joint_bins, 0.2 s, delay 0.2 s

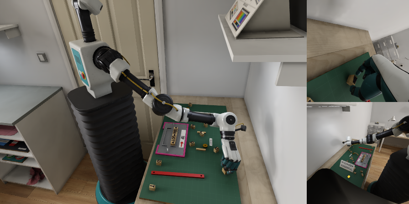R joints 23 48 37 3 -83 75, 233 -746 43, -32 12 -94, -35 -94 0, 17, tips 15 24 124, 15 69 126, 6 44 74, -10 40 66, -22 40 59. Torso joints 459. Base. Camera -336 -1053 789, 47 71 -52, 80 -59 -9

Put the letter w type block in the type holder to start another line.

129 128 126 127 129 128 45 128 128 128 128 128 128 128 128 128 128 128 128 128 128 128 128 128 128 128
